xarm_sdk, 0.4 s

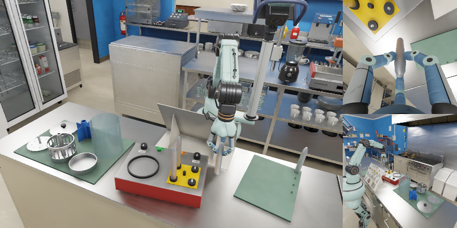R 524 145 251, -1 1 -100, -53 85 1, 18, tips 0 -16 146, 14 9 146, -16 9 146. Base. Camera 1302 254 852, -80 -33 -50, -40 91 3
arm.set_servo_cartesian([524.4, 144.7, 250.6, 179.5, -0.2, -148.0])
arm.set_gripper_position(105)
arm.move_thumb(0.0, -15.7, 145.6)
arm.move_index(13.9, 8.6, 145.6)
arm.move_middle(-15.7, 9.2, 145.5)
base.move(0.0, 0.0, 0.0)

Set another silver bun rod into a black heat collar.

arm.set_servo_cartesian([575.9, 75.0, 266.8, 179.9, 0.0, -106.6])
arm.set_gripper_position(18)
arm.move_thumb(0.0, 3.2, 135.6)
arm.move_index(-10.8, -4.7, 129.6)
arm.move_middle(8.9, -4.7, 129.5)
base.move(-0.2, 0.0, 0.0)
